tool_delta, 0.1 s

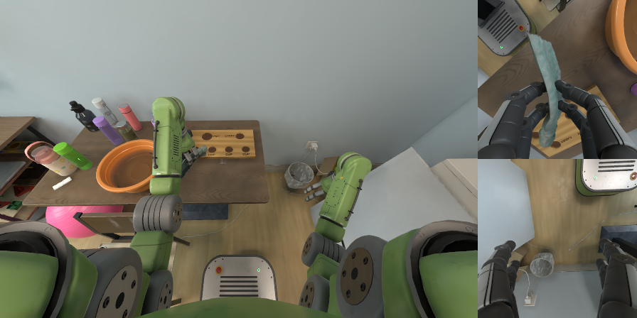R 391 700 306, 0 100 0, -100 0 1, 126, tips 18 -74 147, 18 74 147, -18 74 147, -18 -74 147. L -219 560 420, 0 100 0, -79 -1 61, 0, tips 19 2 146, 18 -13 146, -18 -8 147, -18 6 147. Base. Head 0 53. Camera 1486, 0 80 60, 100 0 0

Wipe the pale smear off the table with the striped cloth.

R500500500500500500500 L475485511501499518500t499475483i500537477m500537474r500464475 B500500500
